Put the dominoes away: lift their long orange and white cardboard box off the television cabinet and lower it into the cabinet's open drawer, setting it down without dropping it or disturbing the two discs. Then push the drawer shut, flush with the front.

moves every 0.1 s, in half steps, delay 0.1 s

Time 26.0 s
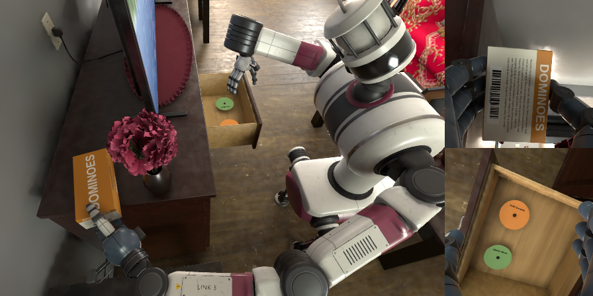C554 R536685478503597477419489443123t500429645i523570647m500570647r477570647e522592422 L430650303427500568500400500055t500535645i523462646m500462647r477462646e552645268

L538486428502510501500
L552482415503512503500
L561480410504514501500
L571480411503518500500
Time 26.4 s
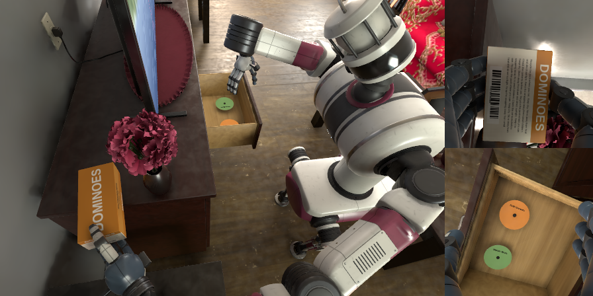C554 R536685478503597477419489443123t500429645i523570647m500570647r477570647e522592422 L438648288431500572500400500055t500535645i523462646m500462647r477462647e557643261

L577480419502522501500
L592482436503526503500
L600482457504530501500
L607486486503532500500
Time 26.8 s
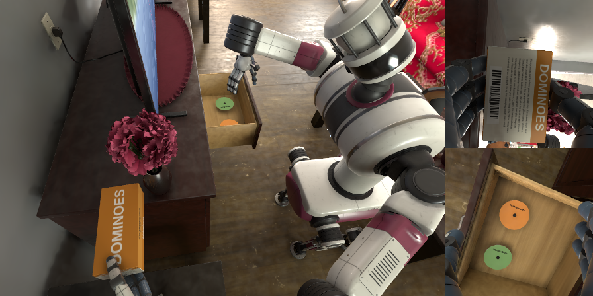C554 R536685478503597477419489443123t500429645i523570647m500570647r477570647e522592422 L455644272442500582500400500055t500535645i523462646m500462647r477462647e563640252

L608488516503532500500
R501500498500506500500 L604494542503528503500
R500498497498512499500 L598496558504524501500
R501498496498518499500 L592500571503518500500
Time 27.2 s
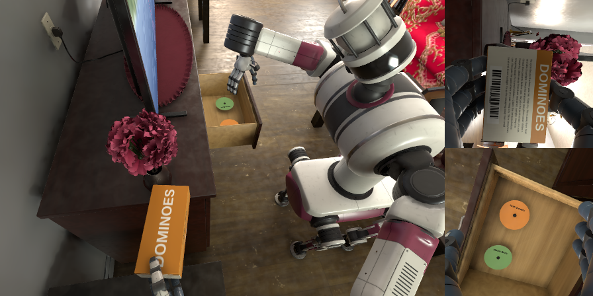C554 R536685478503597477418489444123t500429645i523570647m500570647r477570647e522592422 L477642274460500592500400500055t500535645i523462646m500462647r477462647e577642241

R501498493500522497500 L585504579503514500500
R502496491498526496500 L579510586503510500500
R502496491497528497500 L575512588504508501500
R502498491497530497500 L572516591
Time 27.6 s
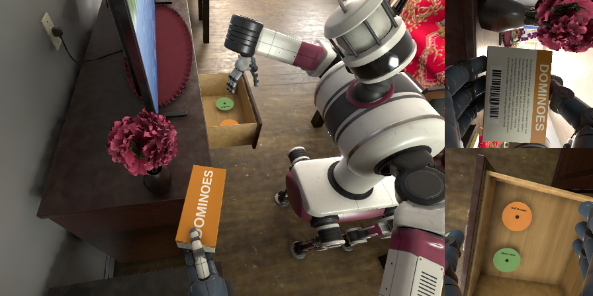C554 R536684477501597476410491458123t500429645i523570647m500570647r477570647e522592421 L495644290469500595500400500055t500535645i523462646m500462647r477462647e593644234

R501498490498532496500 L569522591504504498500e544498485
R501496490498532496500 L567530591e536498489
R501496490497530497500 L567534591e531508495
R502496491497530497500 L567538591503502500500e527516499
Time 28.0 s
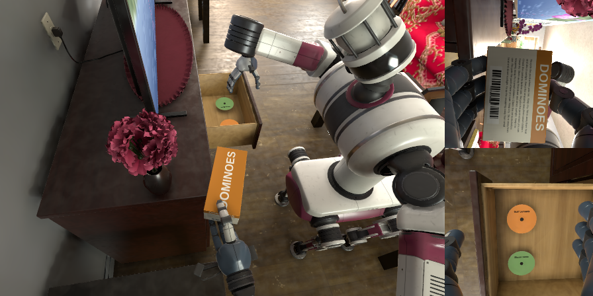C554 R536684475498597474402493480123t500429645i523570647m500570647r477570647e522592420 L510648309472500596500400500055t500535645i523462646m500462647r477462647e603644231

R502496491497532497500 L564542589e519522503
R501498490497532497500 L559548588e512530508
R501498490498530496500 L558552586e508536512
R501496490498530496500 L555554587503502500500e503544518
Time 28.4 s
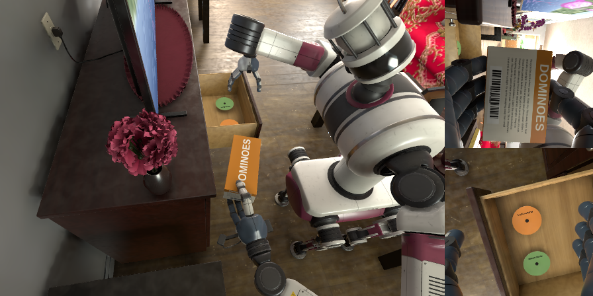C554 R536683472494596473400494503123t500429645i523570647m500570647r477570647e523591419 L523658327472500596501400500055t500535645i523462646m500462647r477462647e607648231

R502496491497530497500 L551556588e501560527
R501496490497530497500 L544560587e497568534
R501496490497530497500 L538562588e493568539
R502496491498528496500 L532562588e490572549
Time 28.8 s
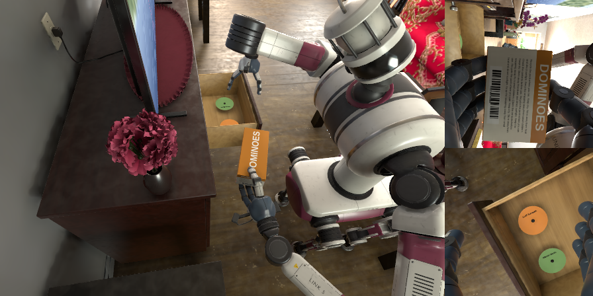C554 R536683471490596473403497525123t500429645i523570647m500570647r477570647e523590418 L533670346473499596501400499055t500535645i523462646m500462647r477462647e607659236

R501498493498524496500 L524562592501502498500e486572556
R500498494498520499500 L514562594501504498500e474566562
R501498496498514499500 L506558597501504498500e462560565
R501500498498508499500 L498550601501506498500e454554572
